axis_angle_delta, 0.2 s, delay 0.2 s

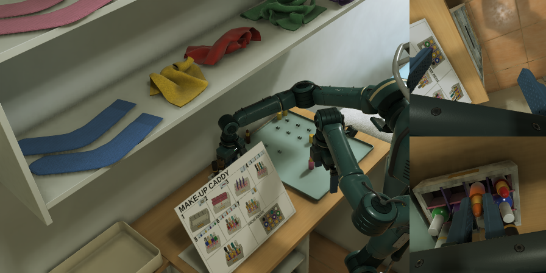R 565 -419 93, 1 0 -100, 82 57 1, 14. L 351 -32 330, 0 0 -100, 0 100 0, 110. Base. Camera 799 1001 1362, -8 -79 -61, -98 19 -12

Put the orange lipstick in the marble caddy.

right position: 0.0 0.0 -2.7; rotation: 0.48 -0.87 0.09 0.1; gripper: 0.0
left position: 0.0 0.0 0.0
base: 0.0 0.0 0.0
